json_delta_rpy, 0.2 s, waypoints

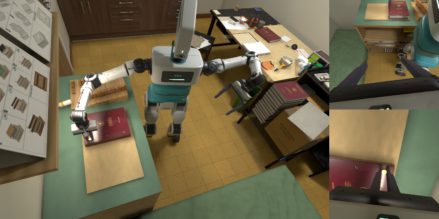R 434 -552 67, 0 0 -100, 24 -97 0, 17. L 307 292 258, 13 -58 -80, -93 -35 10, 128. Base. Camera 986 -248 1151, -58 14 -80, 8 99 12

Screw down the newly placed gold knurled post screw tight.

{"right": {"position": {"x": -0.2, "y": -0.4, "z": 1.8}, "rotation": {"roll": 0.0, "pitch": 0.0, "yaw": 0.1}, "grip": 0.25}, "left": {"position": {"x": -0.2, "y": 0.3, "z": 0.0}}}
